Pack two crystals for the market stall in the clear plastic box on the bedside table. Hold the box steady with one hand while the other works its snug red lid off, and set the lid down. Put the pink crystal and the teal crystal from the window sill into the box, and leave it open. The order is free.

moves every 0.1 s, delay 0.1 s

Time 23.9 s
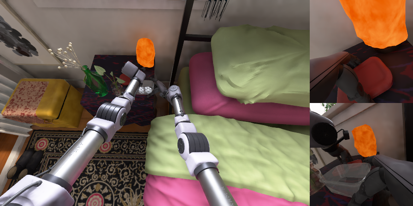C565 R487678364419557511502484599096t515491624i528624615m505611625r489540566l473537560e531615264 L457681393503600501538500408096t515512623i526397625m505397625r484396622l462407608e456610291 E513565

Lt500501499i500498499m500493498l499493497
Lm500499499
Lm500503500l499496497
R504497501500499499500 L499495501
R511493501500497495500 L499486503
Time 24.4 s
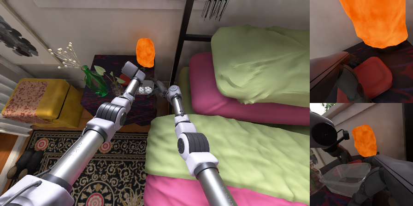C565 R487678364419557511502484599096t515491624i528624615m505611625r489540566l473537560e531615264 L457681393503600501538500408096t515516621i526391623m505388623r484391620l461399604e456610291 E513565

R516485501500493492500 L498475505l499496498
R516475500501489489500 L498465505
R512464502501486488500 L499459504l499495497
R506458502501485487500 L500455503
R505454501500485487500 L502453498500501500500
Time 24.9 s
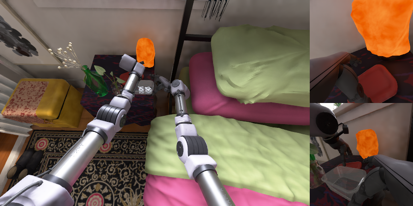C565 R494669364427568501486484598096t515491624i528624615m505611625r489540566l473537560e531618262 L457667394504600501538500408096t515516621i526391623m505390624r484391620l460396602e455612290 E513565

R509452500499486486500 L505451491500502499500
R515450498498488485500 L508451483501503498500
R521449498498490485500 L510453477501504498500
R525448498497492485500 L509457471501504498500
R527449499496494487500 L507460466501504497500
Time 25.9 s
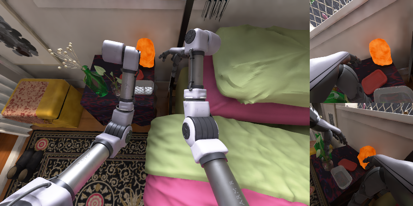C565 R516620361467591476456507589096t515491624i528624615m505611625r489540566l473537560e534597275 L461624369512599509529505405096t515516621i526391623m505390624r484391620l459394600e460626276 E513565

R532453498496500496500 L487486450505498495500
R532453497496500498500 L483493450505496495500
R533452496496501501500 L479500449505494494500
R535454495497502504500 L475509453505492495500
R538456495497502507500 L471520459504489496500
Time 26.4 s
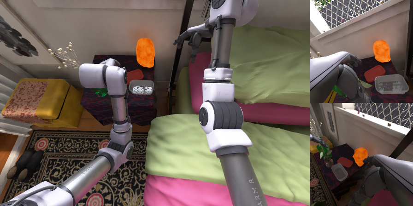C565 R533595360472591470457516589096t516491624i528624615m505611625r489540566l473537560e544580281 L454618344520596519534511407096t515516621i526391623m505390624r484391620l459394600e460637261 E513565

R541460493498503510500 L472531468502488498500
R545463492500504513500 L474539476500488500500
R549473489501506515500 L478545482498490501500
R553483486503509516500 L482548485496491501500
R555491482504511513500 L484550485495492502500
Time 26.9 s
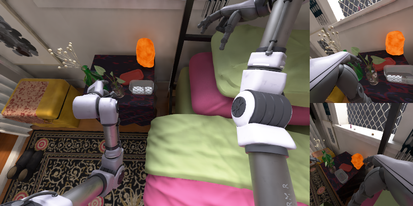C565 R554575356454584471460510591096t516491624i528624615m505611625r489540566l473537560e563569280 L440634328519595526552513415096t515516621i526391623m505390624r484391620l459394600e449648237 E513565

R554494478505512508500 L487549484494494503500
R552491475506513503500 L488549482493495503500
R547487473507514500500 L489546481493495502500
R536486476506511498500 L491537483495496502500
R526487481505508498500 L493528486496498502500
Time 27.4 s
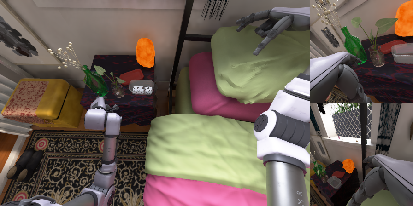C565 R580569345440580492480496598096t516491624i528624615m505611625r489540566l473537560e585583270 L433659319513598518561506421096t515516621i526391623m505390624r484391620l459394600e441650219 E513565

R515490489503505499500 L496517492497499501500
R507494495 L498508497
hold
hold
hold
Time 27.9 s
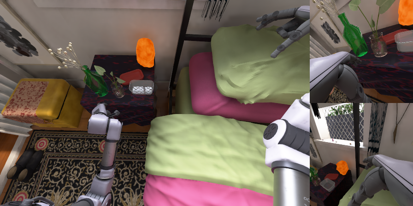C565 R588565340442581501489491599096t516491624i528624615m505611625r489540566l473537560e591586265 L431667315511598514562504422096t515516621i526391623m505390624r484391620l459394600e439650213 E513565

hold
hold
L500499500
hold
hold
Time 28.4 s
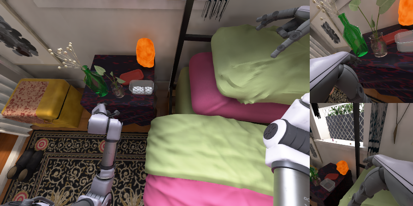C565 R588565340441581500489491599096t516491624i528624615m505611625r489540566l473537560e591586265 L431667315511598514562504422096t515516621i526391623m505390624r484391620l459394600e439650213 E513565

hold
R500498500 L500498500
R500493500e500493500 L500492500e502493500
R500484500e500484500 L500484501e501484500
R500476500e500477501 L500476501e501477501
R501472501e499473502 L500472501e502477502
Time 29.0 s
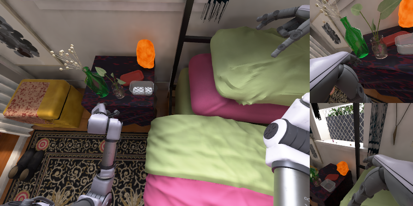C565 R588565340441581500489491599096t516491624i528624615m505611625r489540566l473537560e591587266 L431666315511598514562504422096t515516621i526391623m505390624r484391620l459394600e439651213 E513565

R500475501e499475501 L500475500e502478501
R500476500e499477501 L500477500e501478500
R500479499e500480500 L500479499e501478499
R500479499e500479500 L500478499e501478500
R500479500e500479500 L500479500e501478500
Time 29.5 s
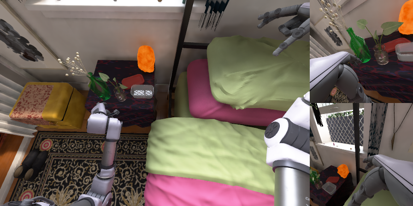C565 R588563340442581500489491599096t516491624i528624615m505611625r489540566l473537560e591585266 L431665315511598514562504422096t515516621i526391623m505390624r484391620l459394600e439651214 E513565

R500482500e500481499 L500482501e500478499
R500487500e500486498 L500487500e499480497
hold
hold
hold
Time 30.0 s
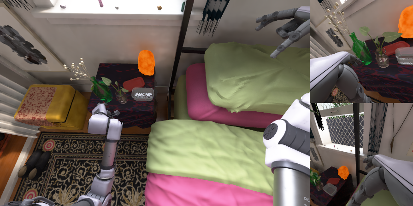C565 R588565340442581500489491599096t516491624i528624615m505611625r489540566l473537560e591586265 L431667315511598513562504422096t515516621i526391623m505390624r484391620l459394600e439650213 E513565

hold
L500499501
B502501501
B506506506
B514514515
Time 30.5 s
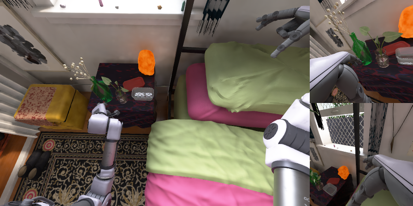C565 R588565340442581500489491599096t516491624i528624615m505611625r489540566l473537560e591586265 L431667315511598513562503422096t515516621i526391623m505390624r484391620l459394600e439650213 E513565

B522523524
B530531532
B537538538
B542544543
B546549548
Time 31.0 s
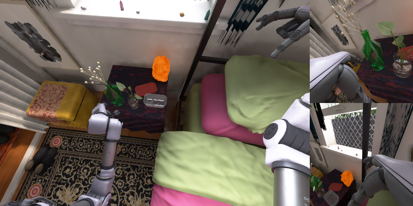C565 R588565340442581500488492599096t516491624i528624615m505611625r489540566l473537560e593586261 L431667315512598514562503422096t515516621i526391623m505390624r484391620l459394600e441650212 E513565

B547552551
B547551551
B546550550
B544548548
B540543543
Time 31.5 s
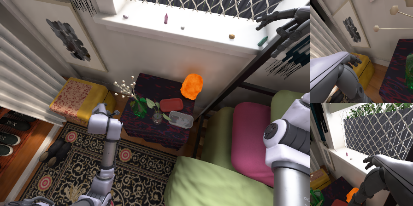C565 R588565340442581500488492599096t516491624i528624615m505611625r489540566l473537560e594586261 L431667315512598514562503422096t515516621i526391623m505390624r484391620l459394600e441650211 E513565

B535537537
B529531531
R501500499 B521522522
B513513514
hold
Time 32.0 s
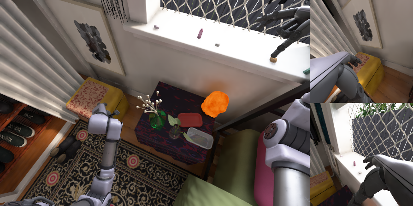C565 R588565340441581500488491599096t516491624i528624615m505611625r489540566l473537560e592586264 L431666316511598514562504422096t515516621i526391623m505390624r484391620l459394600e440650212 E513565

hold
hold
hold
hold
hold
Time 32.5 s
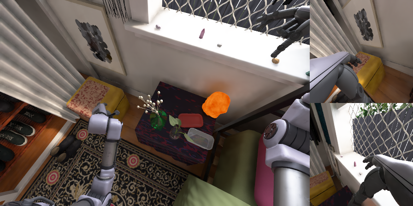C565 R588565340441581500489491599096t516491624i528624615m505611625r489540566l473537560e591586265 L431667315511598514562504422096t515516621i526391623m505390624r484391620l459394600e439650213 E513565

hold
hold
E490495
E465483
E431467
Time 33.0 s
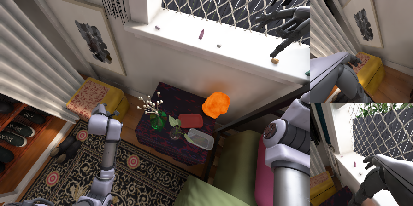C565 R586565341441581499487491599096t516491624i528624615m505611625r489540566l473537560e591586267 L430667314511598514563504423096t515516621i526391623m505390624r484391620l459394600e439650212 E512565

E403454
E390447
E398451
E425464
hold
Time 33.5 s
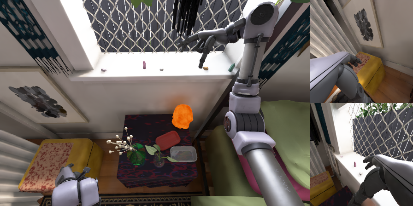C552 R529569366448581473443491582096t516491624i528624615m505611625r489540566l473537560e567589302 L402670270504598517592504461096t515516621i526391623m505390624r484391620l459394600e458654184 E484552

hold
hold
hold
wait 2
R501500501t499501501i499495503m500495501
R506501504501503498500t499504501i497472511m500491501
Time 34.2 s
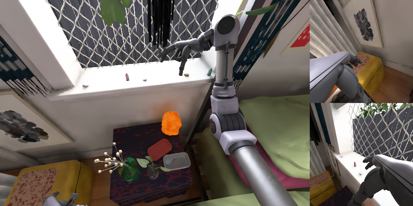C549 R515569368451581467435491576096t516491624i528624615m505611625r489540566l473537560e559590308 L399671260502598518595504470096t515516621i526391623m505390624r484391620l459394600e463654180 E479549

R512503508502506495500t500507500i497470510m500489500
R518505512503509491500t500509500i497475506m500489500
R522505515504512489500t500510500i499486501m500489500
R525505517505514489500t500511500i499489500m500489500
R526505517505514488500t500511500i499489500m500489500
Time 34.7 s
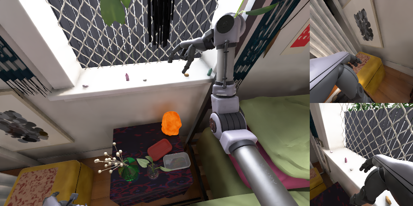C549 R524571374458588478446495584073t515503625i524588626m505594625r489540566l473537560e559589308 L399671260502598518595504470096t515516621i526391623m505390624r484391620l459394600e463654180 E479549

R526505516505514488500t500511500i500496500m500490500
R526505516505514488500t500503500i500496500m500490500
R524505515505514488500t500503500i500497500m500495500
R523505515505514487500t500498500i500499500m500500499
R523505514505514487500t500507499i500496499m500497499r500500499l500500499
